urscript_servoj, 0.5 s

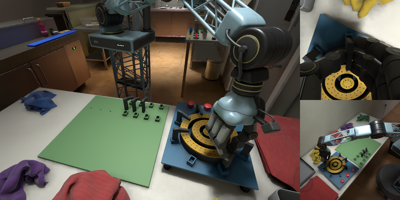R joints -71 68 -28 48 23 60 108, 549 812 155, 15 6 -99, 54 -84 3, 5, tips 0 -17 175, 30 14 178, 0 12 178, -30 11 178. Torso joints 575. Camera 889 744 533, -70 -39 -60, -47 88 -3
servoj([-1.2459, 1.1955, -0.4924, 0.8414, 0.4057, 1.0503, 1.8887])
rq_move(247)
set_thumb([0.000, -0.017, 0.175])
set_index([0.030, 0.014, 0.178])
set_middle([0.000, 0.012, 0.178])
set_ring([-0.030, 0.011, 0.178])
set_torso([0.575])

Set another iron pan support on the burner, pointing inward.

servoj([-1.2710, 1.2028, -0.5158, 0.8549, 0.3793, 1.0255, 1.8922])
rq_move(255)
set_thumb([0.000, -0.003, 0.169])
set_index([0.030, 0.007, 0.175])
set_middle([0.000, 0.004, 0.175])
set_ring([-0.030, 0.005, 0.175])
